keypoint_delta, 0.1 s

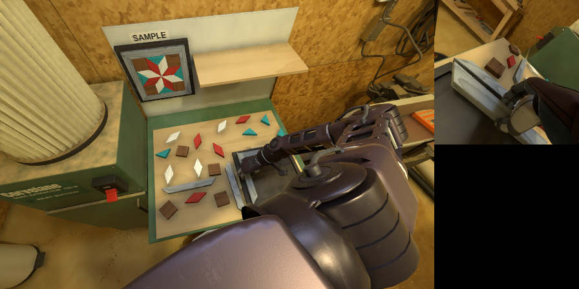R 126 700 283, 0 100 1, -98 0 -21, 22, tips 12 23 104, 20 57 105, 5 57 105, -8 35 48, -18 34 43. Base. Head -32 58. Camera 758, 0 85 53, 100 0 0

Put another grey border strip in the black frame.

R500508500485499498514499504t502523492i498488497m500489496r500499501l500500500 B500500500
